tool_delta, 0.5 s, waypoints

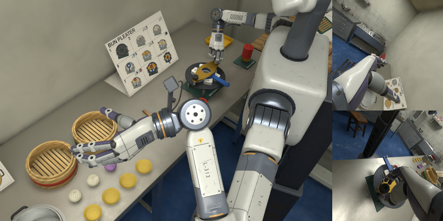R 320 1085 1376, -1 100 0, -4 0 -100, 34, tips 15 22 124, 24 71 125, 7 71 125, -10 40 66, -21 39 59. L -137 553 440, -90 22 37, 37 -4 93, 96, tips 15 12 123, 21 -106 124, 4 -106 125, -13 -107 122, -28 -104 102. Base. Camera 1220, 3 74 67, 100 -4 0

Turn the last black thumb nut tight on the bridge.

R502499500500501407491t500505500i500496500m500496500r500500499l499500500 L500500500500500500500 B500500500
